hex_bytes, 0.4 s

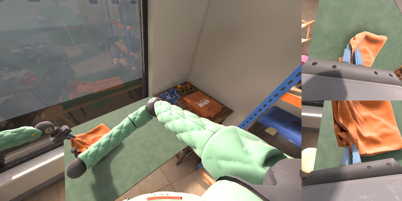R -430 765 251, -36 80 48, 66 -15 74, 7. L -592 764 392, 21 95 22, 64 -30 71, 8. Base. Head -12 43. Camera 880, 1 69 73, 100 -1 0

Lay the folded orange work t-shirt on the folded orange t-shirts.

8108137E980D804801F537FA8157DD80D804805F667FF801803800800
